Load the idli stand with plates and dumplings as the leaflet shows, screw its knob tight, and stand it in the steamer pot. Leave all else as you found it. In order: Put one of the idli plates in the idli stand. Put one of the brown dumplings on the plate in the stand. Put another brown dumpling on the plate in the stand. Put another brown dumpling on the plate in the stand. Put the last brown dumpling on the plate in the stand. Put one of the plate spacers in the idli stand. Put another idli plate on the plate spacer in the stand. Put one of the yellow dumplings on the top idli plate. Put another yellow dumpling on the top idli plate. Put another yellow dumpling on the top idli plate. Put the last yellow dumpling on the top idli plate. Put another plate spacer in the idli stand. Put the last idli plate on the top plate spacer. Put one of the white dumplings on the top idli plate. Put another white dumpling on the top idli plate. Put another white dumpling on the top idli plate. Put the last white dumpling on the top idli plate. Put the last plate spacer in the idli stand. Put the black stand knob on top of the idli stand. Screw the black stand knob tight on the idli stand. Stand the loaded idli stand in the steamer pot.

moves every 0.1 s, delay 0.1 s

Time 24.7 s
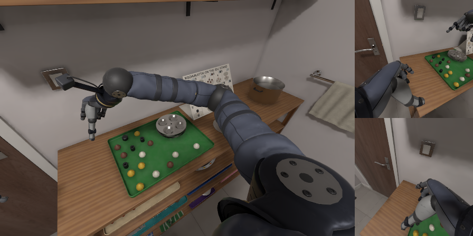C542 R426582331461587468437500578072t515488623i515606624m506543574r490540566l478539560e537566347 L385606274557577530546500411052t515499624i515408626m506456574r490460566l479461560e383584163 E461541

B500500440
B500500435
B500500432
B500500429
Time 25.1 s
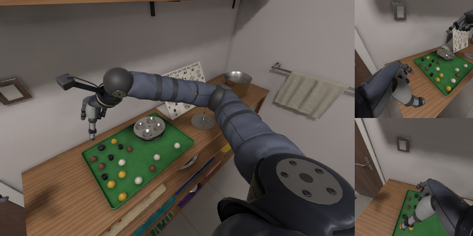C542 R426582331461587468437500578072t515488623i515606624m506543574r490540566l478539560e535566348 L385606274557577530546500411052t515499624i515408626m506456574r490460566l479461560e384584161 E461541

B500500425
B500500422
B500500421
B500500419
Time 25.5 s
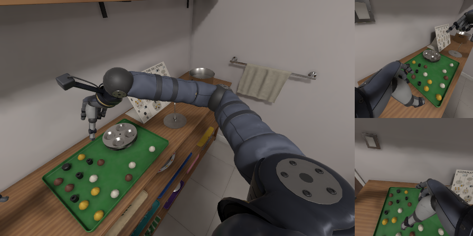C542 R426582331461586468437501578072t515488623i515606624m506543574r490540566l478539560e535566348 L385606274557576530546500411052t515499624i515408626m506456574r490460566l479461560e384584161 E461541

R501499500 B500500417
B500500416
B500500416
B500500417
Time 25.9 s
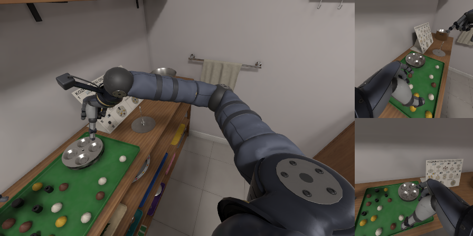C542 R426582331461586468437501578072t515488623i515606624m506543574r490540566l478539560e539566347 L385606274557577530546500411052t515499624i515408626m506456574r490460566l479461560e382584165 E461541

B500500418
B500500418
B500500419
B500500422
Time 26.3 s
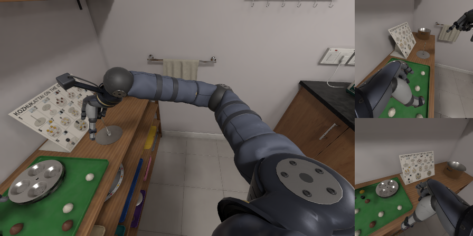C542 R426582331461586468437501578072t515488623i515606624m506543574r490540566l478539560e535566348 L385606274557577530546500411052t515499624i515408626m506456574r490460566l479461560e384584160 E461541

B500500425
B500500428
B500500431
B500500435
